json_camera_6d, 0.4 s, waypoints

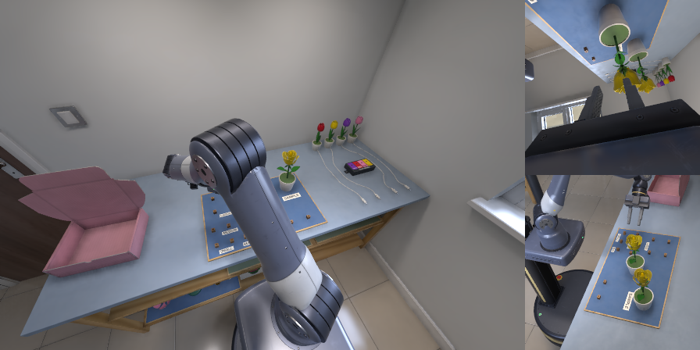R -97 35 679, 75 26 61, -33 -65 68, 38. Base. Camera 751, 0 -71 -70
{"arm": {"position": [-0.097, 0.035, 0.679], "rotation": [-0.575, 0.712, 0.402, -0.329, -0.652, 0.683], "gripper": 0.038}, "base": [0.000, 0.000, 0.000]}

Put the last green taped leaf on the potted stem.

{"done": true}
